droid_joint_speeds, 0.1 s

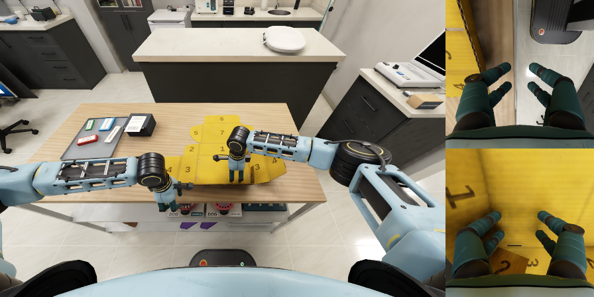R joints 68 23 -93 87 70 -78 66, 458 -54 24, -1 0 -100, 100 2 -1, 56, tips 19 -36 131, 19 36 131, -19 36 131, -19 -35 131. L joints 72 60 -101 131 65 -77 76, 325 183 58, 0 0 -100, -100 -1 0, 27, tips 19 22 131, 19 -21 131, -19 -22 131, -19 22 131. Torso joints 748. Base. Head 0 52. Camera 129 1 621, 61 0 -79, 0 -100 0

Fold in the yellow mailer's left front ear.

[-0.09, -0.06, -0.03, -0.15, -0.05, 0.09, -0.06, 0.49, 0.000, 0.000, 0.000, 0.000, 0.000, 0.000, 0.000, 0.000, 0.000, 0.000, 0.000, 0.000, 0.01, -0.05, 0.03, -0.15, 0.07, 0.02, -0.10, 0.75, 0.000, 0.000, 0.000, 0.000, 0.000, 0.000, 0.000, 0.000, 0.000, 0.000, 0.000, 0.000, -0.001, 0.000, 0.000, 0.00, 0.00, 0.00]
